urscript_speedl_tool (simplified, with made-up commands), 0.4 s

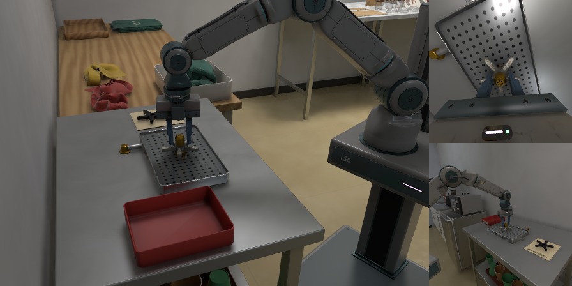R -92 493 926, 1 100 -1, 100 -1 6, 37. Camera 561, 0 48 88, 100 0 0

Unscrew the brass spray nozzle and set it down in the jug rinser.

speedl(in_tool([0.000, 0.001, -0.001, 0.01, 0.00, 2.08]), a=5)
rq_move(170)
